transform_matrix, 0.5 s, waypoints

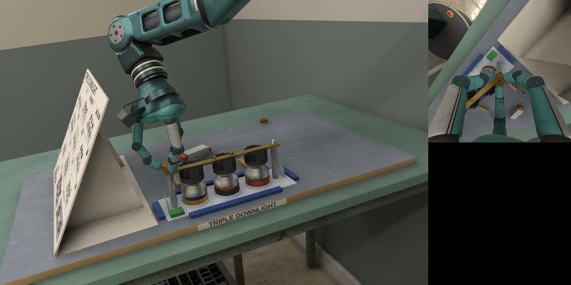R 351 385 938, 3 1 -100, 92 39 3, 21, tips 0 -20 152, 16 9 152, -16 9 153. Base. Camera -315 391 1219, 92 -14 -36, -19 -97 -11
matrix: -0.395 0.918 0.027 0.351 0.919 0.395 0.012 0.385 0.001 0.030 -1.000 0.938; gripper: 0.021; thumb: 0.000 -0.020 0.152; index: 0.016 0.009 0.152; middle: -0.016 0.009 0.153
base: 0.000 0.000 0.000

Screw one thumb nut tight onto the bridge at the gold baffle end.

matrix: -0.769 0.638 0.031 0.351 0.639 0.768 0.038 0.386 0.001 0.049 -0.999 0.939; gripper: 0.031; thumb: 0.000 -0.025 0.152; index: 0.020 0.011 0.152; middle: -0.021 0.012 0.153
